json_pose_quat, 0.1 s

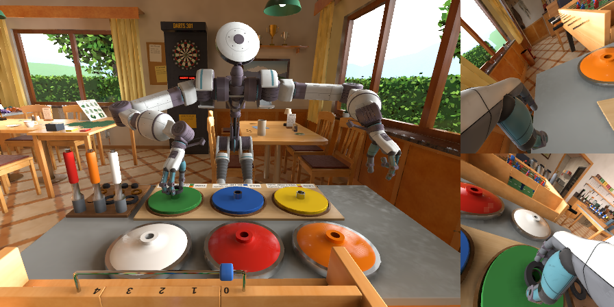R 625 -276 81, 0 0 -100, 94 -34 0, 60, tips 21 18 153, 30 97 155, 6 100 154. L 666 576 172, -1 0 -100, -94 -35 1, 35, tips 21 -20 153, 21 -96 155, 8 -54 93. Base. Camera 1502 -50 505, -96 1 -29, 1 100 1
{"right": {"position": [0.625, -0.276, 0.081], "rotation": [0.001, 0.819, 0.574, 0.001], "gripper": 0.060, "thumb": [0.021, 0.018, 0.153], "index": [0.030, 0.097, 0.155], "middle": [0.006, 0.100, 0.154]}, "left": {"position": [0.666, 0.576, 0.172], "rotation": [0.002, 0.820, -0.572, -0.003], "gripper": 0.035, "thumb": [0.021, -0.020, 0.153], "index": [0.021, -0.096, 0.155], "middle": [0.008, -0.054, 0.093]}, "base": [0.000, 0.000, 0.000]}

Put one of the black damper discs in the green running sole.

{"right": {"position": [0.625, -0.276, 0.077], "rotation": [0.001, 0.818, 0.575, 0.002], "gripper": 0.045, "thumb": [0.022, 0.030, 0.152], "index": [0.029, 0.088, 0.154], "middle": [0.006, 0.097, 0.154]}, "left": {"position": [0.665, 0.576, 0.172]}}
